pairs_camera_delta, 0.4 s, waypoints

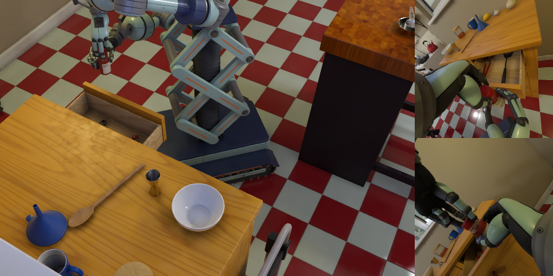R -397 -296 1753, 27 75 -61, -96 18 -20, 35, tips 13 21 124, 20 71 125, 4 71 125, -13 71 122. L -396 -322 1714, 0 65 76, -14 -75 64, 29, tips 16 -22 124, 24 -65 126, 6 -68 125, -10 -43 55. Camera 2081, 0 -64 -77

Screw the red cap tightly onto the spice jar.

R: position x=+0 y=+0 z=-1 rotation rx=+0.0 ry=+0.2 rz=+0.3 grip=-14 thumb thumb_x=+6 thumb_y=+40 thumb_z=-16 index index_x=+0 index_y=-20 index_z=-6 middle middle_x=+1 middle_y=-15 middle_z=-5 ring ring_x=+1 ring_y=-7 ring_z=-2 | L: position x=+0 y=+0 z=+3 rotation rx=+0.4 ry=+30.9 rz=+37.0 grip=-15 thumb thumb_x=+3 thumb_y=-39 thumb_z=-15 index index_x=-3 index_y=+19 index_z=-6 middle middle_x=+0 middle_y=+20 middle_z=-8 ring ring_x=+0 ring_y=+1 ring_z=+1
